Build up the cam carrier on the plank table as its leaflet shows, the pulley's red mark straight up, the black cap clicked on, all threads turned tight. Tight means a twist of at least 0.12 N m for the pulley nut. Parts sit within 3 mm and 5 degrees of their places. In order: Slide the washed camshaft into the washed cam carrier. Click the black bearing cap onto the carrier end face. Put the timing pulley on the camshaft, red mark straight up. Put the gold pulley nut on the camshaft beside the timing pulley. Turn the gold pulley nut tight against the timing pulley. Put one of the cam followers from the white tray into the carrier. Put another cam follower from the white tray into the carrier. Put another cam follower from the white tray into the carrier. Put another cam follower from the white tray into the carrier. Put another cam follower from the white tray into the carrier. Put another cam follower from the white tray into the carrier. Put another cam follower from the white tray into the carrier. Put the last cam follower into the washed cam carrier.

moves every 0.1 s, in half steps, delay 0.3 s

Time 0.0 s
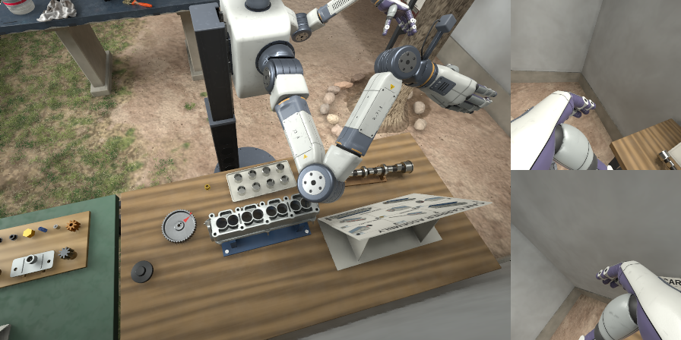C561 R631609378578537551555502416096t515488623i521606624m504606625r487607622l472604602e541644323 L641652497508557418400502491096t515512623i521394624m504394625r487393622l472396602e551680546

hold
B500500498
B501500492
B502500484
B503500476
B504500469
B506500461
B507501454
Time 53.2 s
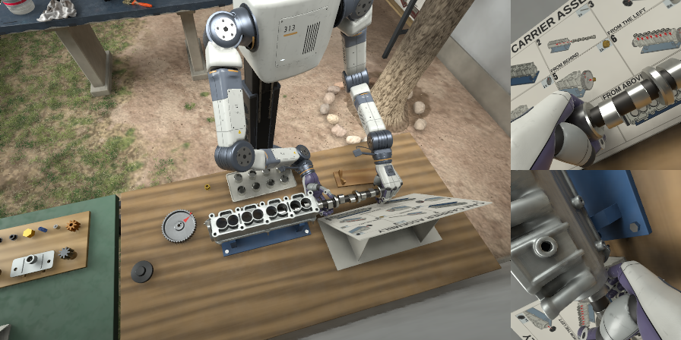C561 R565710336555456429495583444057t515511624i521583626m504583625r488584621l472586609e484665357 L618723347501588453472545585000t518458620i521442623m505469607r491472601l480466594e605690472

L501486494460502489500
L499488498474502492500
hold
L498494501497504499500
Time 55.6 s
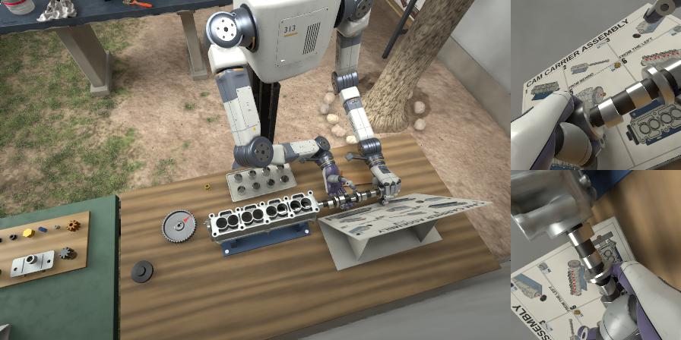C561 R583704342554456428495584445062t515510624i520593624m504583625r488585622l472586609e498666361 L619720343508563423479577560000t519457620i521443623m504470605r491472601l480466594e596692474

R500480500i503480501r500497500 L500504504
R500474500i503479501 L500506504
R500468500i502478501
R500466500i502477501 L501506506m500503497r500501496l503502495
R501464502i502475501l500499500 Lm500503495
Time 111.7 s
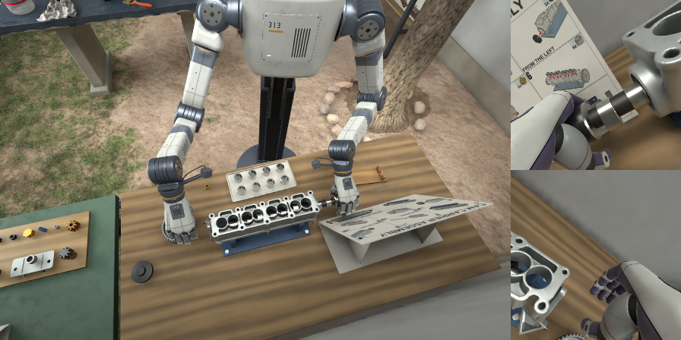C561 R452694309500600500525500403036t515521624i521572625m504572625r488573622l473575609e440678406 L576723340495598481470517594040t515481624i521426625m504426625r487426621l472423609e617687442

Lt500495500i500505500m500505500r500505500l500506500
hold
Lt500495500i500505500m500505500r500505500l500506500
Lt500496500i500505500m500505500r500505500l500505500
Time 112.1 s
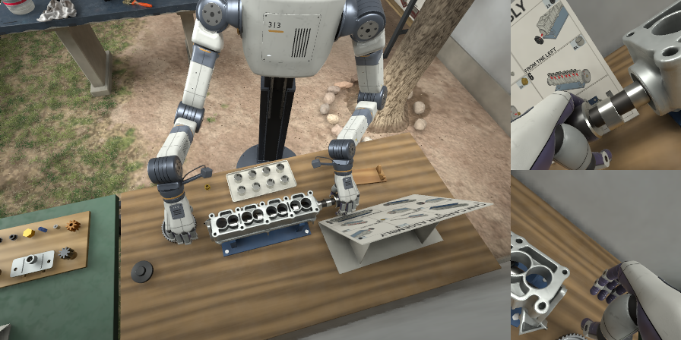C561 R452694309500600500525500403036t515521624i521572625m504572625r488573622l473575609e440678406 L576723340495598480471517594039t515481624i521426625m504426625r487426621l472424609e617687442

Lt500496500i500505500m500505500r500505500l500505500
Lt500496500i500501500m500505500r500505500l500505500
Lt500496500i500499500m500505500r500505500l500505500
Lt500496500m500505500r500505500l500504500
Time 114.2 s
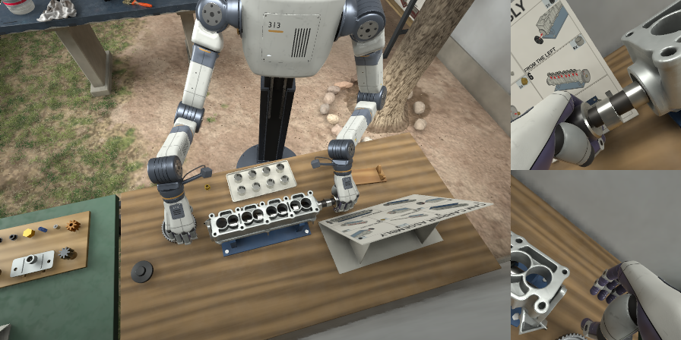C561 R451694309500600500525500403036t515521624i521572625m504572625r488573622l473575609e440678406 L576723340496598480470517594000t517457621i521443622m504452622r488446622l472444609e617687442

Lt500482492m500511490r501512490l504510493
Lm500511489r501509491l503509493
Lm500510489r501506493l503506494
Lm500510488r501503494l503503495
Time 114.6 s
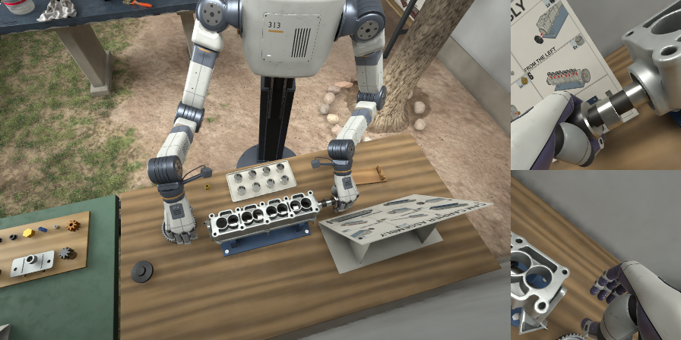C561 R451694309500600500525500403036t515521624i521572625m504572625r488573622l473575609e440678406 L576724340496598480470518594000t517456620i521443622m505462614r490461612l479457603e616687442

hold
hold
L491494496
L480492494
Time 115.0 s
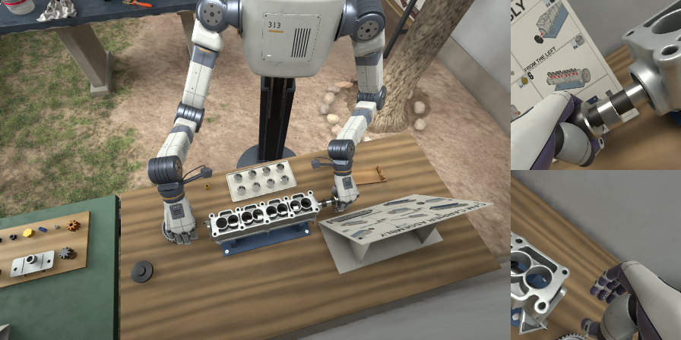C561 R451694309500600500525500403036t515521624i521572625m504572625r488573622l473575609e440678406 L576724340496598480470518594000t517457620i521444622m505468608r491471601l481467594e616687442

L470488490
L460486489r500501495l502501496
L452486487
L449486486r500501495l502501496
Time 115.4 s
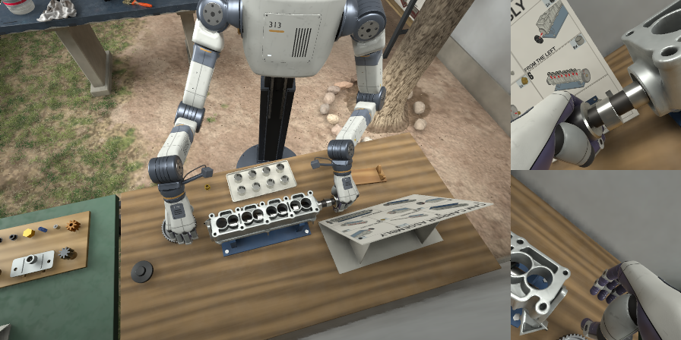C561 R452694309500600500525500403036t515521624i521572625m504572625r488573622l473575609e440678406 L576724340496598480469517594000t517457620i521444622m505468607r492471600l481467593e616687442

L459488490r500500495l502501496
L463488492l502501496
L468488494r500500495l502501496
L468488494
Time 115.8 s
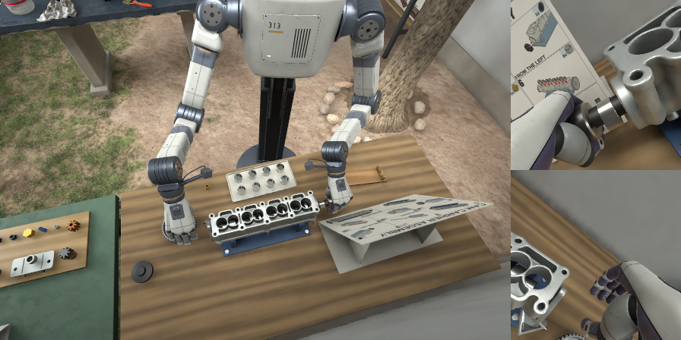C561 R451695309500600501525501403036t515521624i521572625m504572625r488573622l473575609e440678406 L569723337496598481470517594000t517457620i521444622m505468607r492473595l481468589e611689440

L475488494
hold
hold
hold
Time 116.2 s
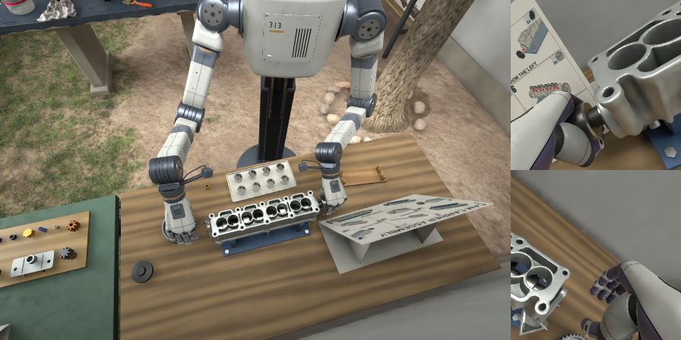C561 R452694309500600500525500403036t515521624i521572625m504572625r488573622l473575609e440678406 L564723336496598481470517594000t517457620i521444622m505468607r492473589l481469584e607691437

L489490502
L482490502
L477490500
L477490500
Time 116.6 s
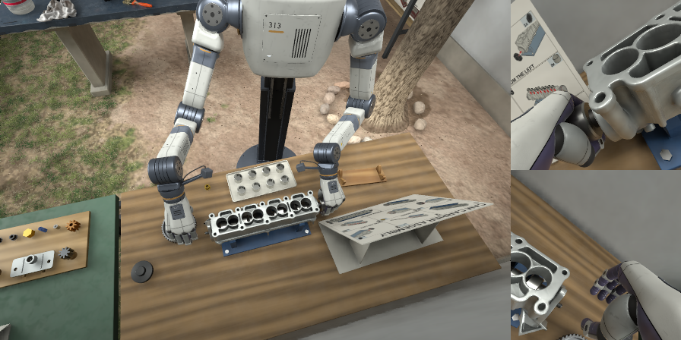C561 R452694309500600500525500403036t515521624i521572625m504572625r488573622l473575609e440678406 L563723336496598481470517594000t517457620i521444622m505468607r492473589l481469584e605691436

L484490500
hold
hold
R506518506
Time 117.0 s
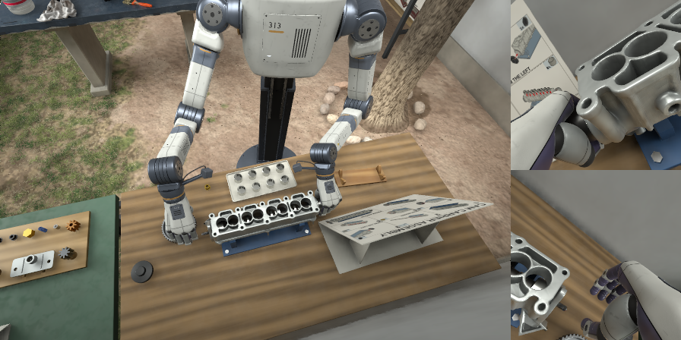C561 R452694309500600500525500403036t515521624i521572625m504572625r488573622l473575609e440678406 L559723336496598481470517594000t517457620i521444622m505468607r492473589l481469584e603691436

R513538506
R520556509
R521560508
R519560507
R513556506
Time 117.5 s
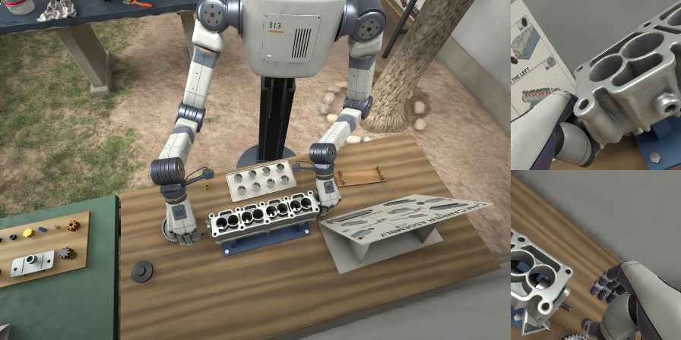C561 R453698309500600500525500403036t515521624i521572625m504572625r488573622l473575609e441679408 L559723336496598481470517594000t517457620i521444622m505468607r492473589l481469584e602692436

R509546504
R508542505
R505534504
R502528503
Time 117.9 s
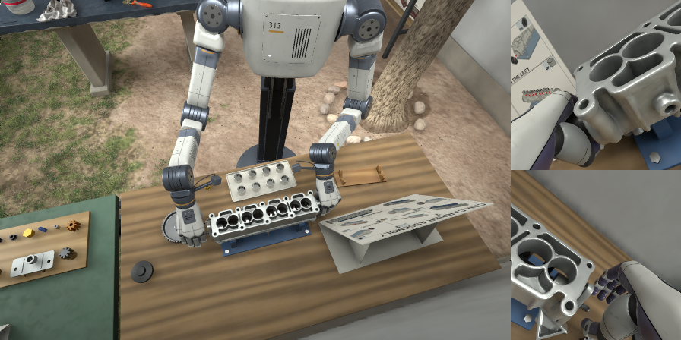C561 R456709310500600501525501403036t515521624i521572625m504572625r488573622l473575609e444682411 L559723336496598481470517594000t517457620i521444622m505468607r492473589l481469584e602692436

R501518502
R499508503
hold
Rt501500501
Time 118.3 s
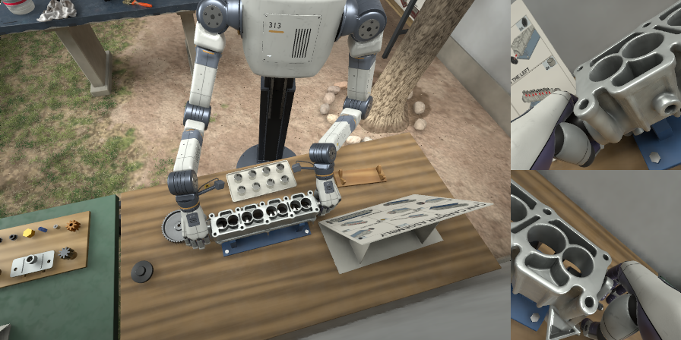C561 R458716310500600501525501403036t515521624i521572625m504572625r488573622l473575609e445684413 L559723336496598481470517594000t517457620i521444622m505468607r492473589l481469584e602692436

hold
Rt501505500i500496500m500495500r500495500l500496500
hold
Rt501505500i500495500m500495500r500495500l500496500
Rt500504500i500495500m500495500r500494500l500495500
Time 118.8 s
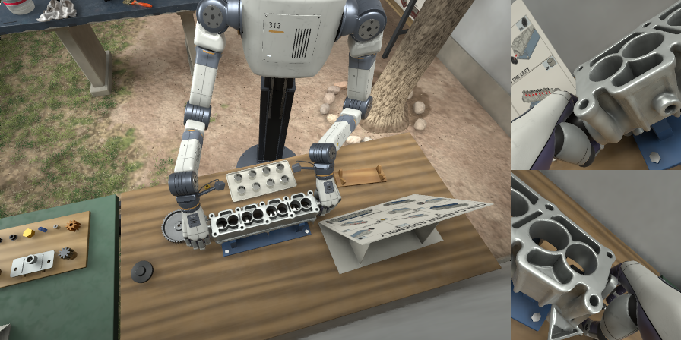C561 R458717311500600500525500403035t514522625i521572625m504572625r488573622l473575609e445684413 L559723336496598481470517594000t517457620i521444622m505468607r492473589l481469584e602692436

Rt500503500i500495500m500495500r500495500l500495500
Rt500504500i500495500m500495500r500494500l500495500
Rt500504500i500495500m500495500r500494500l500495500
Rt500504500i500495500m500495500r500494500l500494500
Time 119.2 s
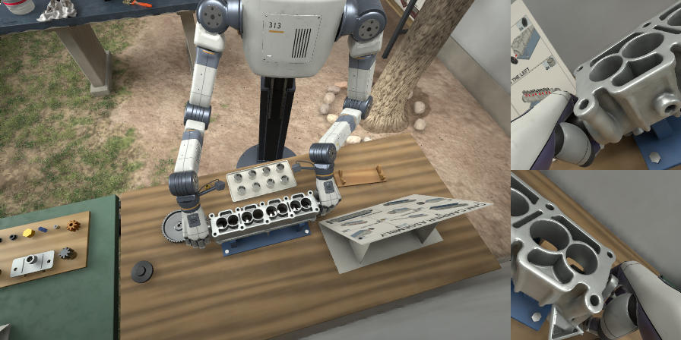C561 R458717311500600501525500403022t515528624i521565625m504565625r488565622l473569609e445684414 L559723336496598481470517594000t517457620i521444622m505468607r492473589l481469584e602692436

Rt500504500i500495500m500494500r500494500l500494500
Rt500504500i500495500m500494500r500494500l500494500
Rt500504500i500495500m500494500r500494500l500494500
Rt500504500i500495500m500495500l500494500
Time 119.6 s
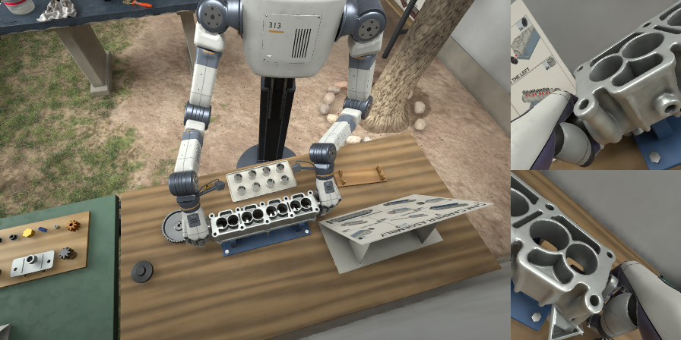C561 R458717311500600500525500403011t515532624i521559625m504558626r488558622l473562610e445684414 L559723336496598481470517594000t517457620i521444622m505468607r492473589l481469584e602692436

Rt500504500i500495500
Rt500505500
Rt500505500i500499499
Rt500503499i500495498m500498499r500496500l500496500
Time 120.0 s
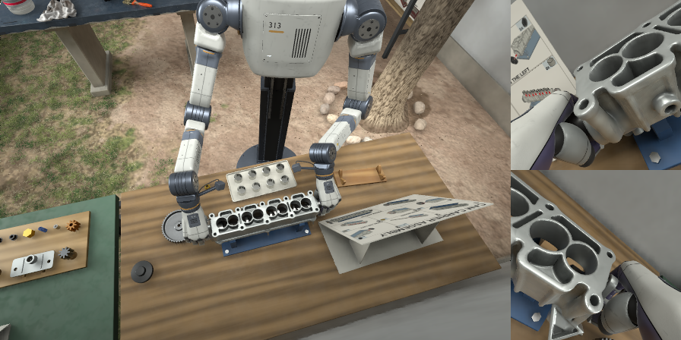C561 R458717311500600500525500403000t515537624i521553626m504551626r488551622l473555610e445684414 L559723336496598481470517594000t517457620i521444622m505468607r492473589l481469584e602692436

Rt501513495i499490497m500495498
Rt503526487i498483493m501491495
Rt502518492i498486494m501494497
Rt504527486i496480491m501493496
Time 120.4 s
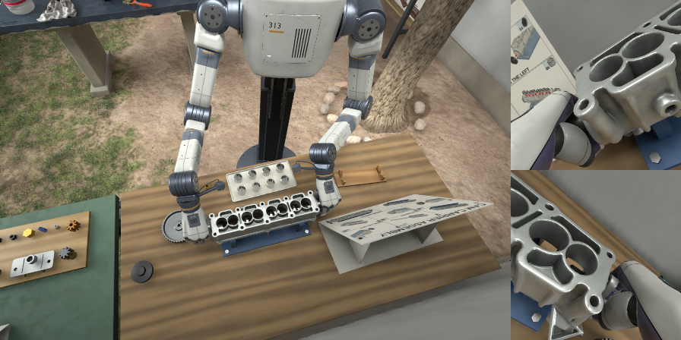C561 R458717311500600501525501403000t515541624i521552626m504550625r488549622l472551610e445684413 L559723335496598481470517594000t517457620i521444622m505468607r492473589l481469584e602692436

R499490503t504531482i495478489m501492495 L492488502
R499486503 L491490501
R498480501 L488490500
R498476501 L486488499
